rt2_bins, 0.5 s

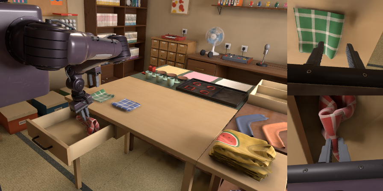R 407 83 776, 23 0 -97, -97 0 -23, 12. L 624 267 858, 7 -7 -100, -3 100 -7, 46. Base. Camera -197 -714 1332, 75 54 -39, 60 -80 6

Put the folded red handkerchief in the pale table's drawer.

0 107 134 116 128 120 128 241 128 128 128 128 128 128 149 128 128 128
